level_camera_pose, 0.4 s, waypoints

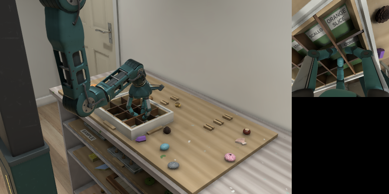R -29 636 1106, 0 100 -5, -34 -5 -94, 25, tips 0 -20 151, 20 11 152, -17 10 149. Base. Camera 694, 0 45 90, 100 1 0
R493659527500600495466495406025t500500500i500500500m500500500 B500500500

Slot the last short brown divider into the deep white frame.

R488647530500600495471495404043t500492503m487507506
